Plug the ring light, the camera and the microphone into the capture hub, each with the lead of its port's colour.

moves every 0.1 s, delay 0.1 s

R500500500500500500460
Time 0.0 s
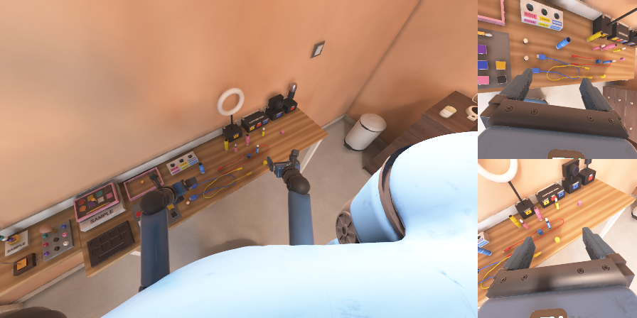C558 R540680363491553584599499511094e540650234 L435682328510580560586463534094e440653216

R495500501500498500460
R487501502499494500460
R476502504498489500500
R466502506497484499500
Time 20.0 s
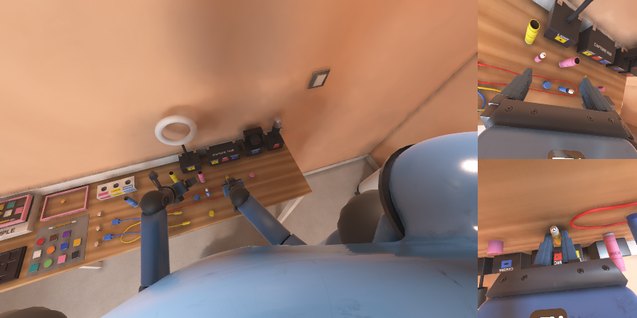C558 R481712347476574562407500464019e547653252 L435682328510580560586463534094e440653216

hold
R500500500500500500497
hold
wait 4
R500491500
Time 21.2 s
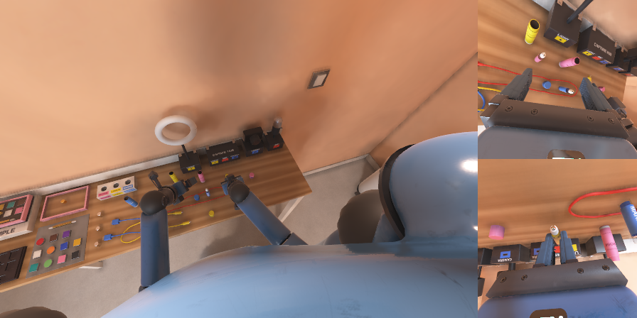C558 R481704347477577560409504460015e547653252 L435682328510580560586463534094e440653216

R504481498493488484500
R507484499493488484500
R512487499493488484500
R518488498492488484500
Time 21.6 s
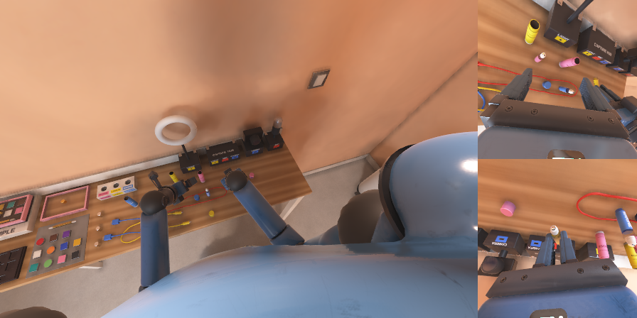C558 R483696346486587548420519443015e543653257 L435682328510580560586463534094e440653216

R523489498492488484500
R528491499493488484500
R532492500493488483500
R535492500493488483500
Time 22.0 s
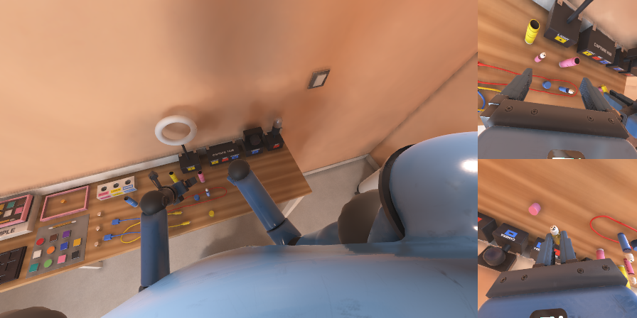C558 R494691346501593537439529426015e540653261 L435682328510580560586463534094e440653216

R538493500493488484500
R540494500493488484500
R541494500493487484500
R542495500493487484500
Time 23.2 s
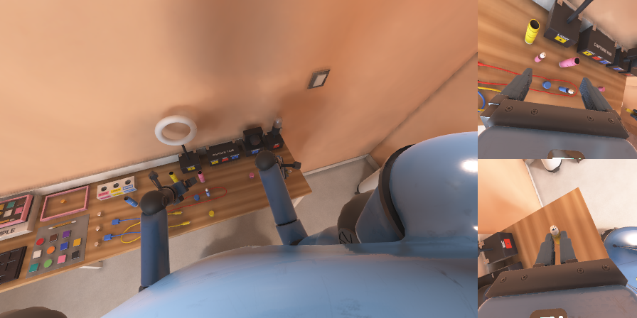C558 R549688347553582522512519403015e541653259 L435682328510580560586463534094e440653216

R536506502494487484500
R530509502494487484500
R523513502494489485500
R512522502497493491500
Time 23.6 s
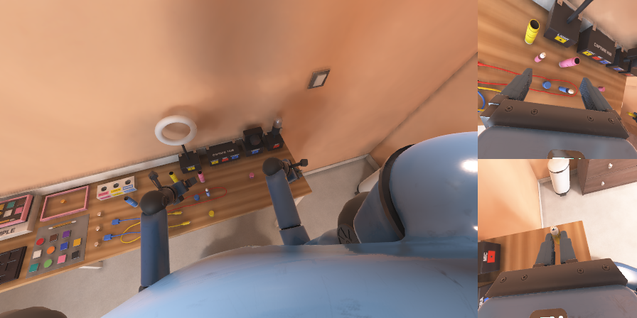C558 R564691348567570525533503406015e542653255 L435682328510580560586463534094e440653216

R503528500
R500523500
R499515500
R499510500
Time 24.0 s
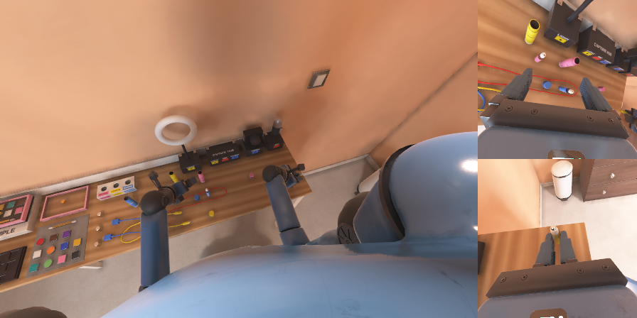C558 R566701348569567527537500407015e542653254 L435682328510580560586463534094e440653216

R500508500
R500504500
R500501500
hold
hold
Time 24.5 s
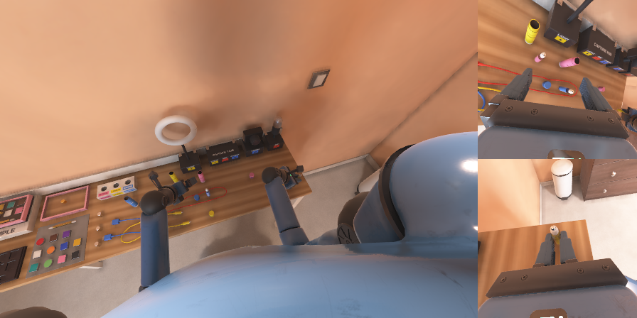C558 R566704348569567527537500407015e542653255 L435682329510580560586463534094e440653216

R500500500500500500515
hold
hold
hold
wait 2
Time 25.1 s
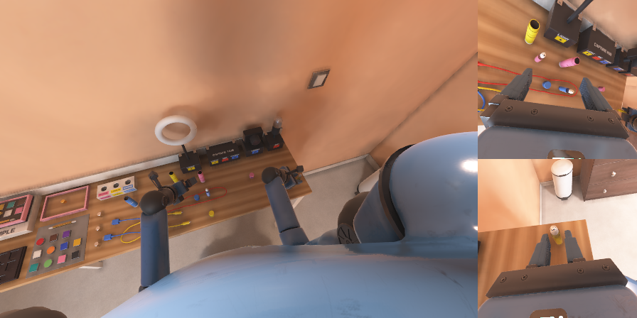C558 R566704348569567527537500407030e542653255 L435682328510580560586463534094e440653216

hold
hold
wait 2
R493496497 L492498495503495500500
R485493495501501501500 L484497491505491499500
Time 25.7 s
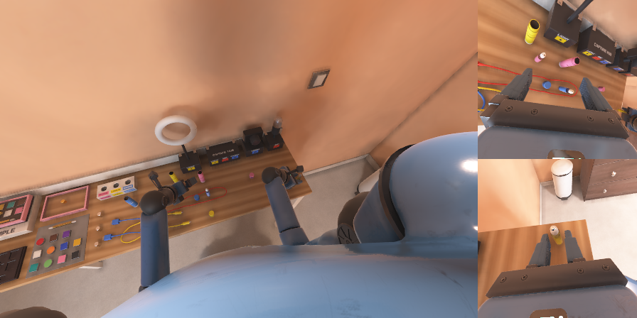C558 R566704348569567527537500407030e542653254 L435682328510579560586463535094e440653216

R477489493506502505500 L481497488506489499500
R470487491512504511500 L481497488507488500500
R465488492517506516500 L484497490506490500500
R463488493519508521500 L489498493504494500500
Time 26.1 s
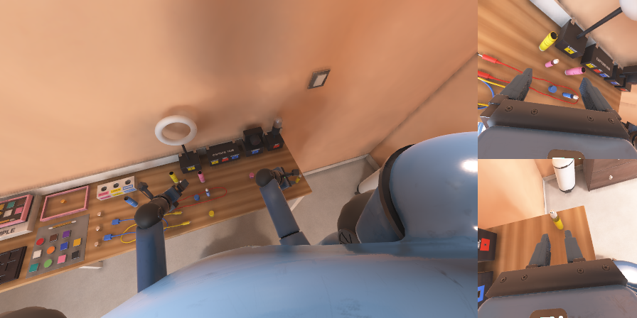C558 R555699345563571533531516406030e544653251 L427681323500573568579458545094e443651207

R462488494518510524500 L492499496503496500500
R461489494516511525500 L494499496502496500500
R461489493513512526500 L494499496502496501500
R460488492510513527500 L494499496502496501500
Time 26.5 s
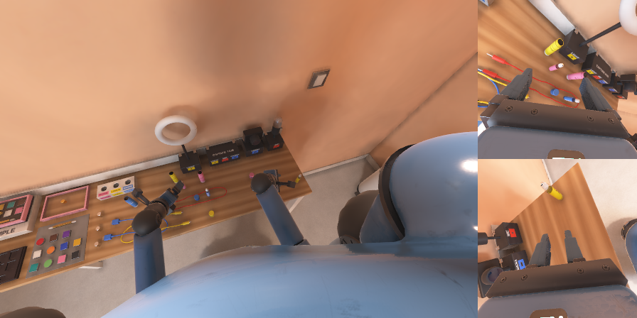C558 R537694341542579545506547412030e549652244 L423680321495570571576456549094e444650203

R459488491506515528500 L494499496502496500500
R459488491504516527500 L494499497502497500500
R458488491502518526500 L494499497502497501500
R457489491500519526500 L494499496502496501500
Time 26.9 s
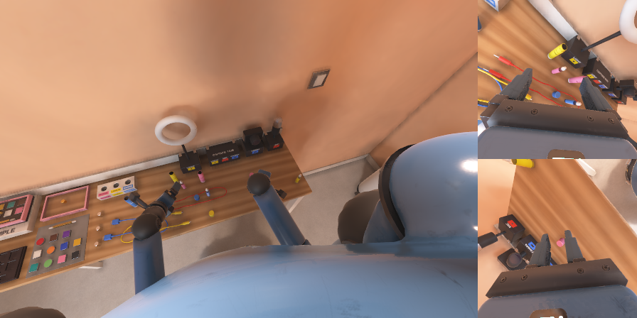C558 R520689337518587545466549420030e551651244 L421680320491568573573455551094e445649200

R456490491499520525500 L494499496501496501500
R456492491497521524500 L493499496501496501500
R456493491496522523500 L493499496501496501500
R455493491496523522500 L493499496501496502500
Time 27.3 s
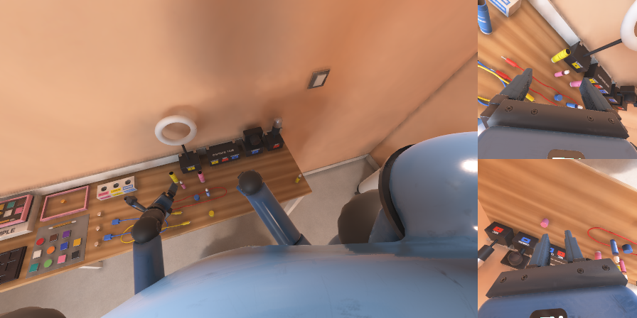C558 R501685333499591540428527436030e550652248 L418679318485566574571455555094e446649198

R456495492495523522500 L494499496501495502500
R457497492494523521500 L493499495500495502500
R457498492493523521500 L493499495500496503500
R457499492492522521500 L493500496500496503500
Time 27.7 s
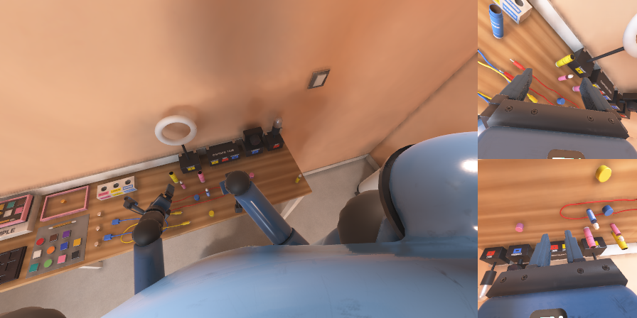C558 R481683329483592536406497465030e547653254 L415679316478565573568457559094e446648196

R458500493490522521500 L494500496500495503500
R459501493489521521500 L494500495499495503500
R460502494488520521500 L493499495499495502500
R461503494486520521500 L493499496499495502500
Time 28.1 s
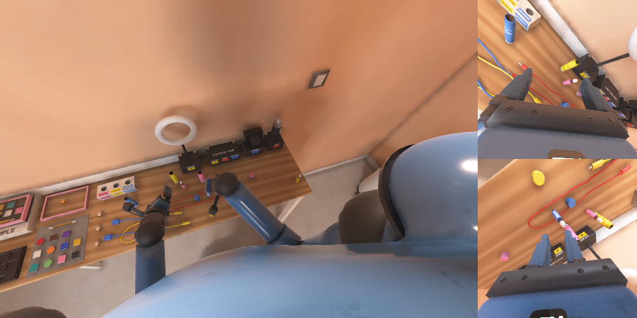C558 R463683325466589531407464500030e543653258 L412679314470564570566460564094e445647194

R462503494484519520500 L494500496499495503500
R463504493482518519500 L494500495499495503500
R463504493480516518500 L493500495498495503500
R463505494478515517500 L493500495498495503500
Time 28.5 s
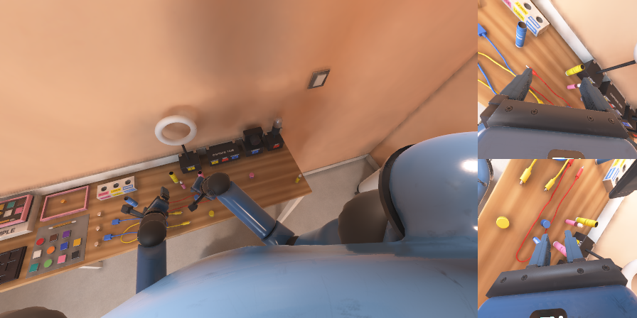C558 R446685322448583521425444536030e539653261 L409679312462564567562464570094e444647194

R464505495476515515500 L492500494498494503500
R465506494475514513500 L491500493497494504500
R465507494473512510500 L490499492496493505500
R465508495472511508500 L489499491496491505500
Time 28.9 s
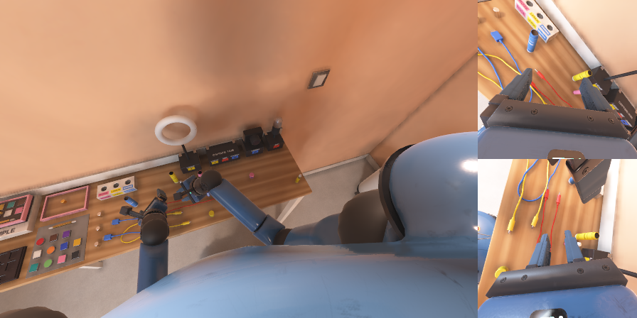C558 R430687319434575504449451571030e532652266 L405679309453564560557471576094e443648194

R464510496471511506500 L486500489495489505500
R465513497471510504500 L483500487493487506500
R467516500474507502500 L480500483491484506500
R471518503479505500500 L478499481490483506500
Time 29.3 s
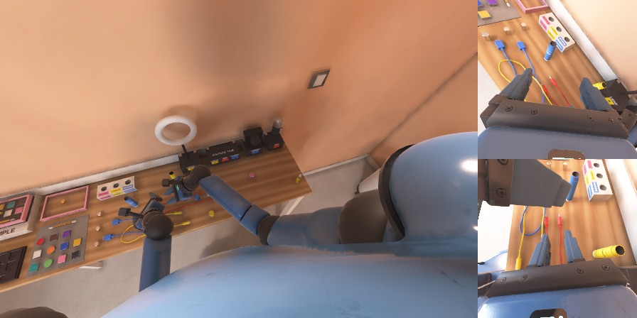C558 R414693317428568483464484592030e521649276 L399679303438564544544482588094e441649197

R480516505488503500500 L482499483491485505500
R490512504495502500500 L488499488493489503500
R497506502 L494499494496494502500
hold
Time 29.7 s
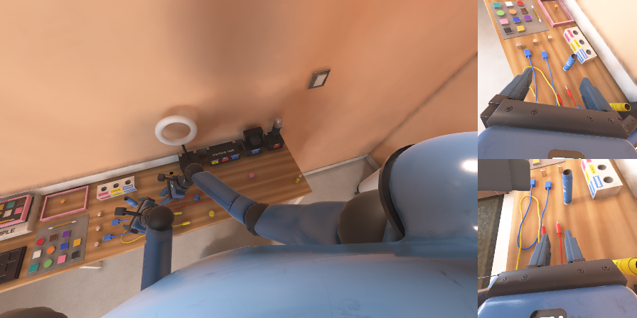C558 R407699318427564475468500595030e511644284 L392678297427564523527496596094e441651204

L501500499
hold
R499501500
R494504499
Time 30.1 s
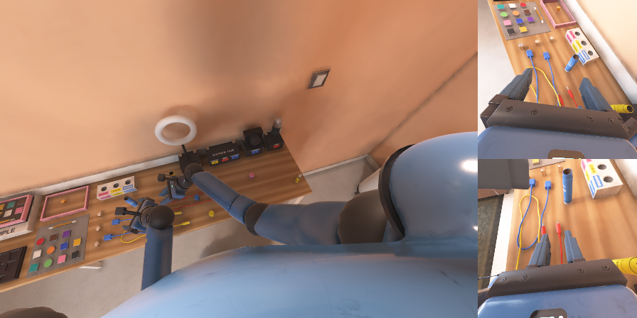C558 R407699319427564476468500595030e510644284 L392678297427564522526496596094e440651205

R488508497
R482513495
R479517493
R481517494
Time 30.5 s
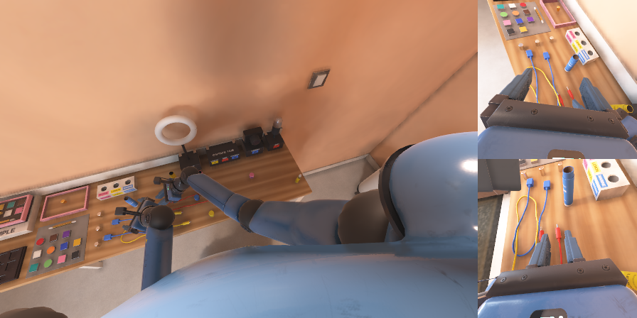C558 R400704317427564475468500595030e505641286 L392678297427564522526496596094e440651205

R486516495
R492514498
R498511499
R500506500
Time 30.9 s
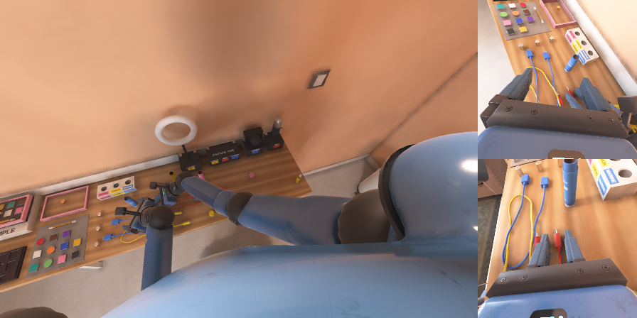C558 R395710315427564475468500595030e497635290 L392678297427564522526496596094e441651205

hold
hold
hold
R501500499500500500470
hold
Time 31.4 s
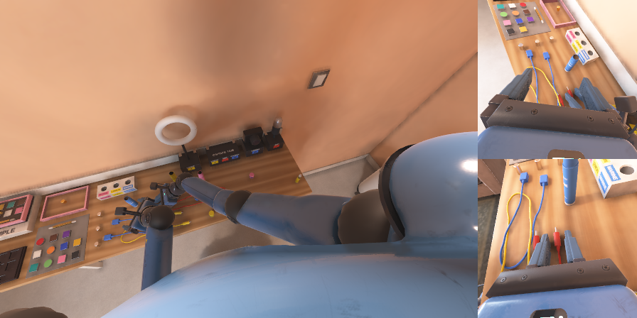C558 R395711315427564476468500595030e495634290 L392678297427564522526496596094e440651205

hold
hold
hold
hold
